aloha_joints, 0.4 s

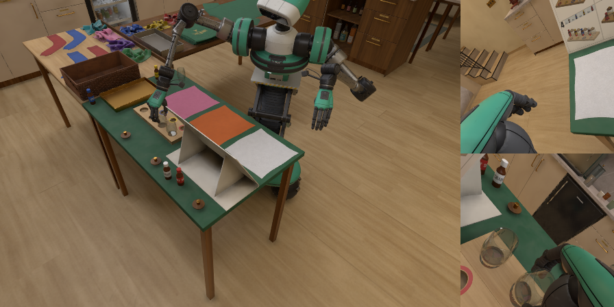R joints -21 120 -3 94 93 -22 37, 533 -498 894, 0 0 -100, 97 -23 0, 45, tips 15 15 124, 24 75 125, 6 75 125, -10 43 56, -22 41 51. L joints 38 55 -15 131 49 -98 41, 461 241 993, 0 0 -100, -100 0 0, 96, tips 15 12 123, 21 -106 124, 4 -106 125, -12 -107 122, -28 -104 102. Torso joints 232. Base. Camera 1596 145 1792, -70 -18 -69, -27 96 2
[0.662, 0.952, -0.263, 2.292, 0.856, -1.706, 0.717, 1.00, 0.015, 0.012, 0.123, 0.021, -0.106, 0.124, 0.004, -0.106, 0.125, -0.012, -0.107, 0.122, -0.028, -0.104, 0.102, -0.374, 2.101, -0.054, 1.644, 1.618, -0.386, 0.651, 0.47, 0.015, 0.015, 0.124, 0.024, 0.075, 0.125, 0.006, 0.075, 0.125, -0.010, 0.043, 0.056, -0.022, 0.041, 0.051, 0.232, 0.000, 0.000, 0.000]

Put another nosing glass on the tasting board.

[0.661, 0.952, -0.262, 2.292, 0.857, -1.705, 0.717, 1.00, 0.015, 0.012, 0.123, 0.021, -0.106, 0.124, 0.004, -0.106, 0.125, -0.012, -0.107, 0.122, -0.028, -0.104, 0.102, -0.406, 2.104, -0.047, 1.638, 1.595, -0.365, 0.678, 0.32, 0.016, 0.030, 0.122, 0.023, 0.067, 0.124, 0.006, 0.068, 0.123, -0.010, 0.042, 0.057, -0.021, 0.041, 0.051, 0.232, 0.000, 0.000, -0.001]
